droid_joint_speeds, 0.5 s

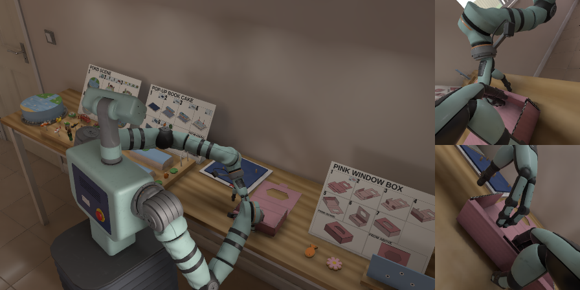R joints 8 26 4 119 62 -96 25, 443 -285 876, 5 2 -100, 95 30 5, 29, tips 12 18 104, 17 60 105, 4 60 105. L joints 85 5 -78 51 132 -61 -36, 455 -184 914, -7 -5 -100, 19 98 -6, 81, tips 13 10 103, 18 -88 104, 3 -89 105. Torso joints 279. Base. Camera -462 -1014 2043, 57 60 -56, 72 -69 -1

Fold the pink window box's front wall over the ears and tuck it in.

[0.01, 0.06, 0.11, 0.18, 0.17, -0.13, 0.10, 0.49, 0.000, -0.010, 0.000, 0.000, 0.011, 0.000, 0.000, 0.012, 0.000, 0.00, 0.00, 0.00, -0.01, 0.00, 0.00, 0.00, 0.11, 0.000, 0.000, 0.000, 0.000, 0.000, 0.000, 0.000, 0.000, 0.000, 0.002, 0.000, 0.000, 0.000]
